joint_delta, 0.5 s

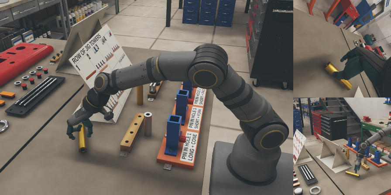R joints -21 37 -27 85 53 36 -65, 615 61 942, 4 -7 -100, 87 50 0, 24, tips 13 13 104, 13 64 105, 5 37 62. Torso joints 531. Base. Camera 220 636 1521, 23 -81 -54, -96 -27 0

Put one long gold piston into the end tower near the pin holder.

R503502507506507488488502t500500500i500502500m500500501 B500500500
